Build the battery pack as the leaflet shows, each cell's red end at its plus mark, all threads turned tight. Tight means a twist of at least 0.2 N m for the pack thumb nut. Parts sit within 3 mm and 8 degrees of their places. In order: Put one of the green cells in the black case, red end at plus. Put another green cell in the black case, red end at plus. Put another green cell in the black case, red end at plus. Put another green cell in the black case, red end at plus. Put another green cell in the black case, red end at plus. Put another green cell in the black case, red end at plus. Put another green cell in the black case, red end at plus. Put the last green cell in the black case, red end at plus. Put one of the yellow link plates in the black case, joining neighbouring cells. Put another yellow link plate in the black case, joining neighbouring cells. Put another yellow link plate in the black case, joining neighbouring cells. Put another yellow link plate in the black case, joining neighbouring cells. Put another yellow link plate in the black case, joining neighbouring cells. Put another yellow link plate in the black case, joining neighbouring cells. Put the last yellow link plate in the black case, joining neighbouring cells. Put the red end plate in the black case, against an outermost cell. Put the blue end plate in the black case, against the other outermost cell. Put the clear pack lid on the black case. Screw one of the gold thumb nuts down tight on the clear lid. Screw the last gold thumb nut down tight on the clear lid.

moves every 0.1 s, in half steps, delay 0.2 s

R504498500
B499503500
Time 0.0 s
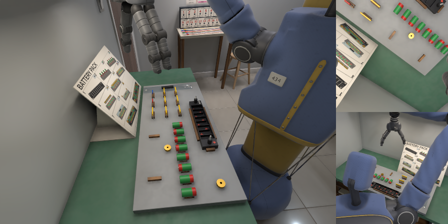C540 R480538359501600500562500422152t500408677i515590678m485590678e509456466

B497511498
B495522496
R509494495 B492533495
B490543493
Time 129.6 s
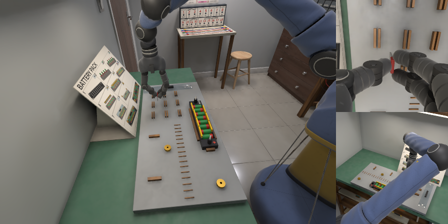C540 R485599403506600501600494507000t500489676i515511678m485511678e566482465

R582490420504500498500
R584490420504500498500
R584490420
R584490420502500498500e491490471
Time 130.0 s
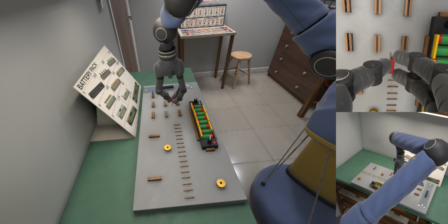C540 R502596386506600505600494507000t500489676i515511678m485511678e569476461

R584492420502500498500
R583492418502500498500
R585494418502500498500
R582508420502500498500e481494452
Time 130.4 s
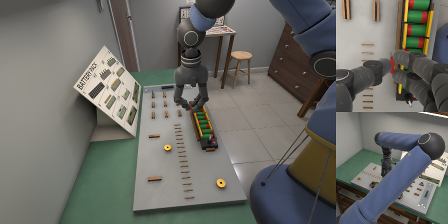C540 R520594370505599508600494507000t500489676i515511678m485511678e569472454

R576524427502502498500e455526463
R551542449e448542477
R527548475e459536486
R513532491498500498500e476524496
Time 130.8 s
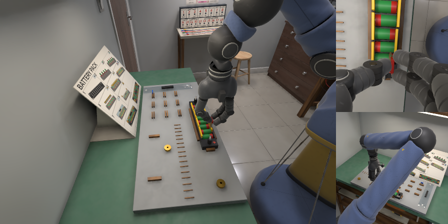C540 R536597354505599512600494506000t500489676i515511678m485511678e565470443

hold
hold
R502496498
hold
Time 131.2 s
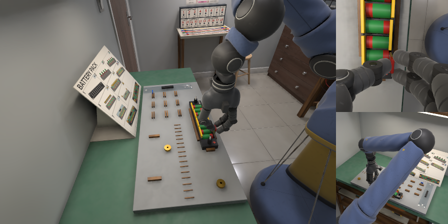C540 R538603352506599511600493506000t500489676i515511678m485511678e560474440

hold
R502498498
R502498498
hold
R502498500
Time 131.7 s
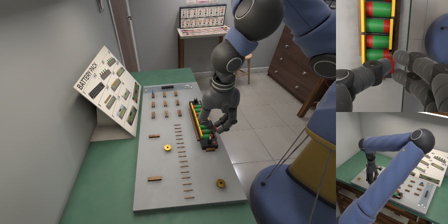C540 R538603352506599511600493506000t500489676i515511678m485511678e559474440

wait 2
R502496500501500494500
R502498500501500488500
R502504500501500490500
R502512500
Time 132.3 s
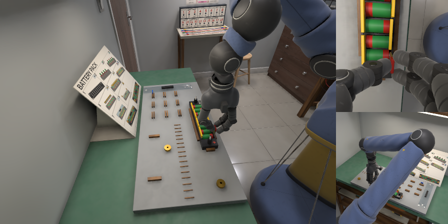C540 R538603352509599511599490506000t500489676i515511678m485511678e559474440

R502514500
R502512498
R502508498
R502506498
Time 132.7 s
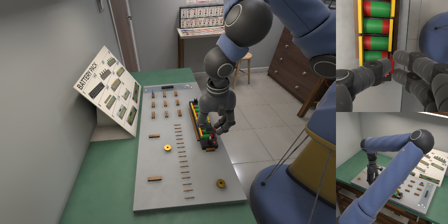C540 R538607352512599511599487506000t500489676i515511678m485511678e557476439

R502504498
R502502496
R502502500492500499500
R502504504486500499500
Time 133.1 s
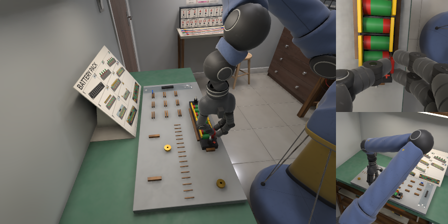C540 R538608352512599511599487506000t500489676i515511678m485511678e556477439

R503506508486500501500
R503504506488500501500
hold
R502498500
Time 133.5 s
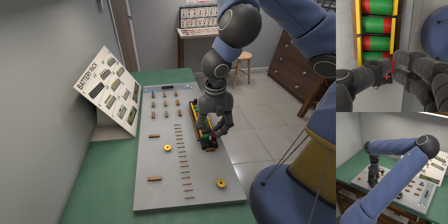C540 R538610353513599503599487507000t500489676i515511678m485511678e556481447

hold
hold
hold
hold
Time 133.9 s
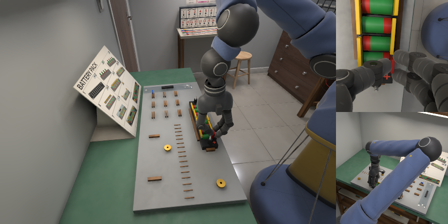C540 R538610353513599501599487507000t500489676i515511678m485511678e557483450

hold
R504498500
hold
hold
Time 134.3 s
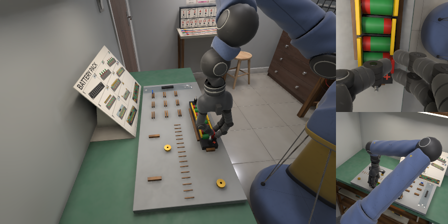C540 R538610353513599501599487507000t500489676i515511678m485511678e557483450

hold
Rt500504499i500496499m500497499
Rt500499500i500499500m500499500
Rt500498500i500501500m500502500
Rt500497500i500503500m500503500
Rt500496500i500504500m500504500
Rt500495500i500505499m500505499
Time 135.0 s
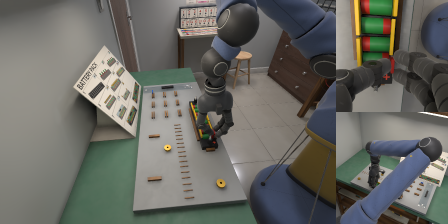C540 R538610353513599501599487507001t500488677i515512679m485512679e557483450

Rt500494501m500503500
Rt500494501i500502500
Rt500495501
Rt500495501
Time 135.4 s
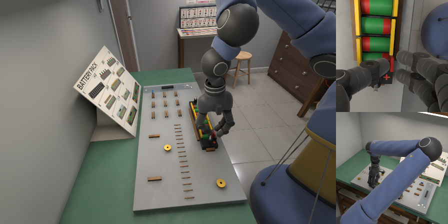C540 R538610353513599501599487507009t500484676i515516678m485516678e557483450

R500488504
R493468511
R477462532t500500501
R456474558t500502500e515514548
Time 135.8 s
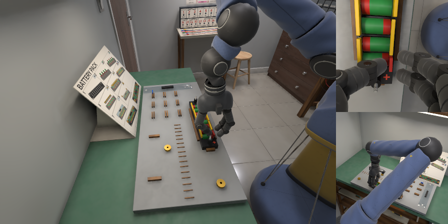C540 R537609353513599501599487507014t500480677i515517678m485517678e557483450

R442490575500500502500t500503500e512526556
R435498582e511526551
R435500584502500502500e514518542
R435500582e524492525
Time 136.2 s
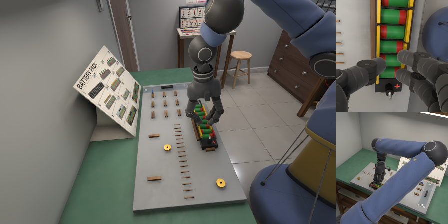C540 R527604366512599500599488507013t500481677i515517678m485517678e562486463

R435500582502500504500e524488519
R435498582
R435500584504500504500
R433500584504500504500e511496511
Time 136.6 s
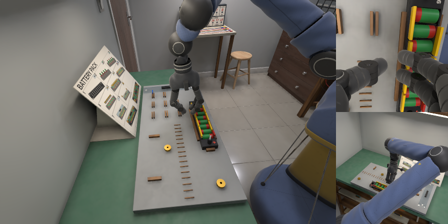C540 R512605384512599500599488507012t500482677i515517678m485517678e567485469

R435500584502500504500e514482499
R435498584502500504500e510488501
R435498582501500506500
R433502584
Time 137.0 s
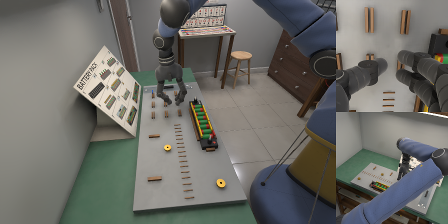C540 R500606400511599500599489507012t500482677i515517678m485517678e569484471

R435502584
R435500584504500504500
R442498573
R456498558502500504500
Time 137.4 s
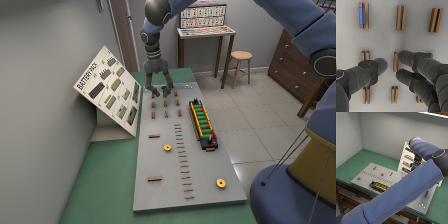C540 R485607418509600499599491507012t500482677i515517678m485517678e569485472

R472498537
hold
R500494502
hold
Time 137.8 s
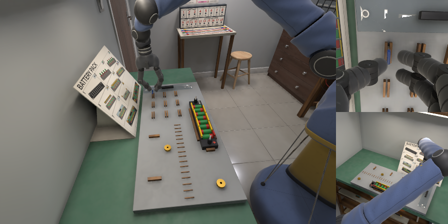C540 R475607431508600500599492507012t500482677i515517678m485517678e568486472

hold
hold
hold
R502496498
R502496496
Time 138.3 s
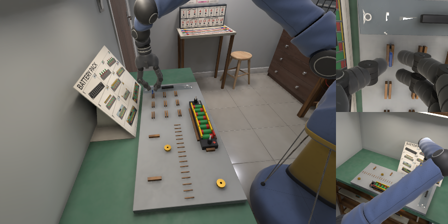C540 R474607431507600500600493507012t500482677i515517678m485517678e568486471

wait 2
R502496500
R502498500
R502506500
R502516502
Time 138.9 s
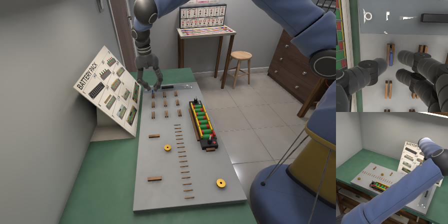C540 R474607431507600500600493507012t500482677i515517678m485517678e568486471

R502520502
R502518502t500505500i500495500m500495500
R502510500t500506500i500494500m500494500
R504504498t500506500i500494500m500494500
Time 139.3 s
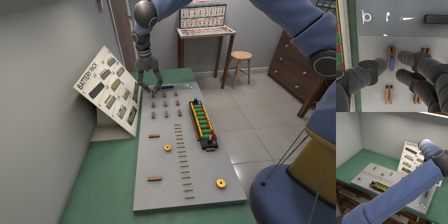C540 R474611431507600500600493507012t500482677i515517678m485517678e567488472

R504498498t500506500i500494500m500494500
Rt500502499i500498499m500498499
Rt500504498i500497498m500497498
Rt500507496i500495497m500495497
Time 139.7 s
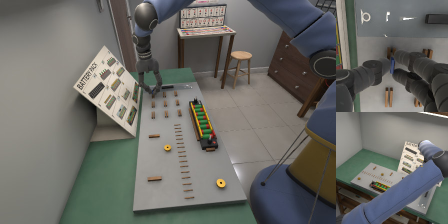C540 R474612431507600500600493507001t500488678i515511679m485511679e566489472

R502492500t500508496i500494497m500494497
R506472497
R517448494i500494498
R540432480498500500500
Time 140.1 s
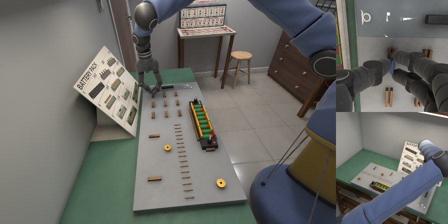C540 R474611431507600500600493507000t500489676i515511678m485511678e567488472

R564430468
R582450460496500500500
R591472455494500497500
R595486453494500497500e542486526
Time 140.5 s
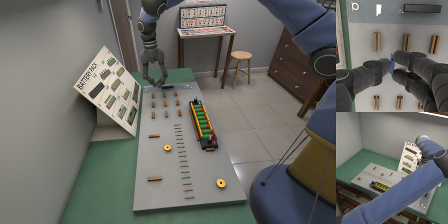C540 R486598425506600499600494507000t500489676i515511678m485511678e577482477

R595490451494500497500e544480521
R600488450e539496530
R599490452494500497500e532514539
R597492452494500497500
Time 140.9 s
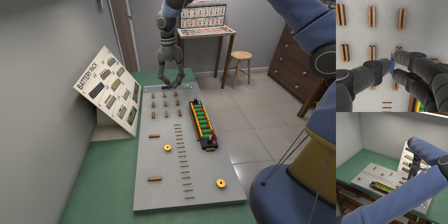C540 R506595415506600496600494507000t500489676i515511678m485511678e587479484

R595494453494500497500
R593508453494500497500
R585526456494500497500
R559542470
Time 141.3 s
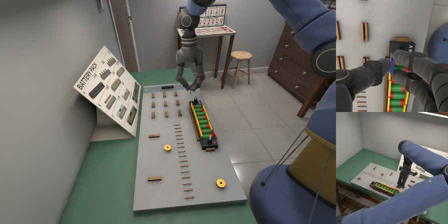C540 R524595406506600492600495508000t500489676i515511678m485511678e592481490

R530544483
R513528493
R506508499498500498500
hold
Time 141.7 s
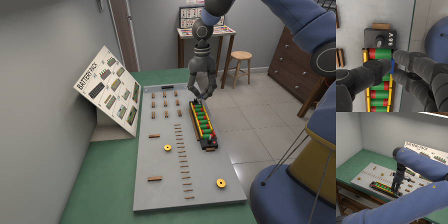C540 R534603400507599491600494508000t500489676i515511678m485511678e592487494

hold
R504498496500494500500
R505500492502488498500
R505506494
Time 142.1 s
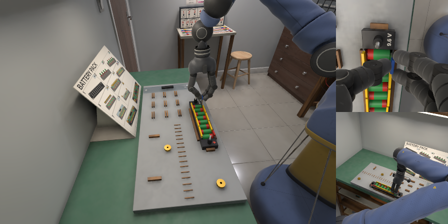C540 R535604400508599490599493509000t500489676i515511678m485511678e591488495

R502510496
R502512500
R502512500
R502510500
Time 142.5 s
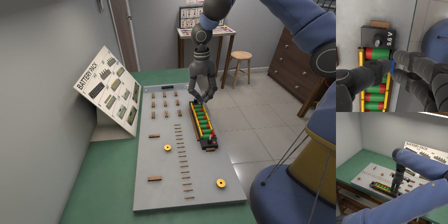C540 R535606400509599491599492513000t500489676i515511678m485511678e589487493

R502506498
R502504500
R502502502502500500500
R502502500508500501500
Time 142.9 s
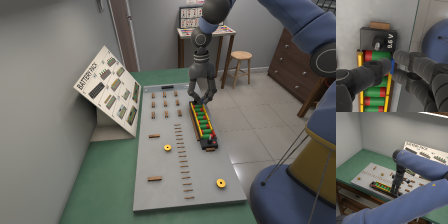C540 R535608400509599491599492513000t500489676i515511678m485511678e588489493

R503502494514500501500
R503504490516500502500
R503504490512500501500
R504502496
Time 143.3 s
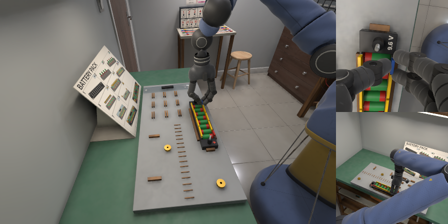C540 R535609400509600498599492512000t500489676i515511678m485510678e586485488

hold
hold
hold
Rt500506498i500495498m500496499
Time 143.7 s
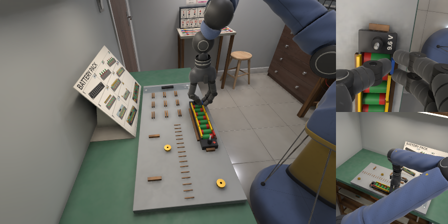C540 R535610399508600502599491512000t500489676i515511678m485510678e583482483

Rt500502499i500498499m500499499
Rt500499500i500501500m500501500
Rt500498500i500502500m500502500
Rt500497500i500504500m500503500
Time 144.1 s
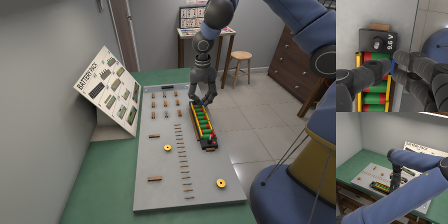C540 R535610399508600502599491512001t500488676i515512678m485511678e583482483

Rt500496500i500504500m500504500
Rt500496500
Rt500496500m500502500
R502494500
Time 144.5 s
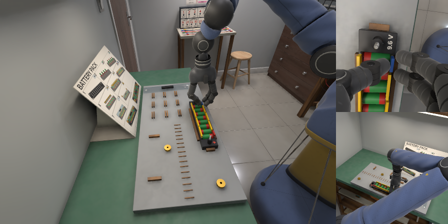C540 R535610399508600502599491512007t500485676i515515678m485515678e583482483

R500474504500504502500
R493452511500510502500
R477440532500528502500
R461444552500548502500t500496500i500505500m500505500
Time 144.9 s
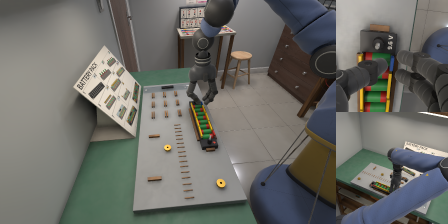C540 R534607400508600502599492510011t500482676i515516678m485516678e584481484

R449464569500562502500t500494500i500507500m500507500e527512533
R442484577502568504500e527494515
R438496580504572504500e519494508
R440500578504572504500e508514517
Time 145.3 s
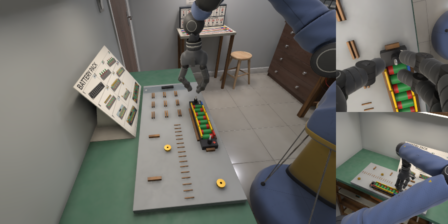C540 R525598412507600498596493473020t500478676i515521678m485520678e592481490

R440502580504572504500e500528524
R438502580504572504500e496524518
R438504578504572504500e497496494
R440508576506570505500e491494489
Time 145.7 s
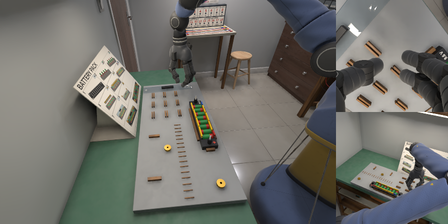C540 R511598429504600497569495427024t500476676i515523678m485523678e595483494

R444520573506566505500e480518502
R449540565506560505500
R467548545504540502500
R486544521502518502500
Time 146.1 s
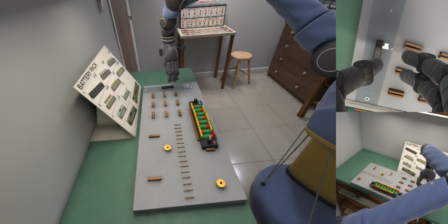C540 R497602445501600498524498403024t500476676i515523678m485523678e594484494

R498526504502506502500
hold
hold
hold
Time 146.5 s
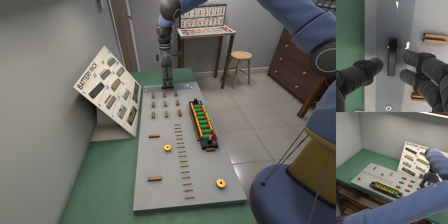C540 R494610449500600499511499401024t500476676i515523678m485523678e590491496

R504510500
R504522502
R504526500
R504522500
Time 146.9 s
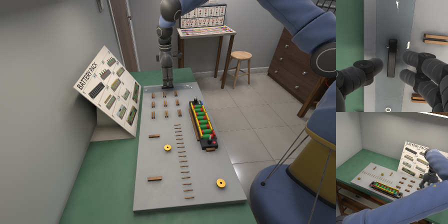C540 R494613450500600500511500401024t500476676i515523678m485523678e589492497

R502512500
hold
hold
Rt500504500i500495500m500496500
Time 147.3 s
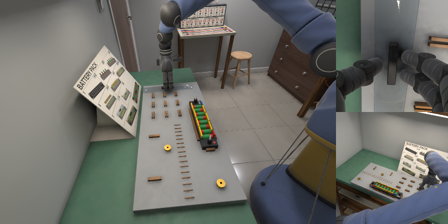C540 R494617450500600500511500401024t500476676i515523678m485523678e588494497

hold
Rt500504500i500494500m500495500
R504498498t500504500i500494500m500495500
Rt500504500i500494500m500495500
Rt500504500i500498500m500495500
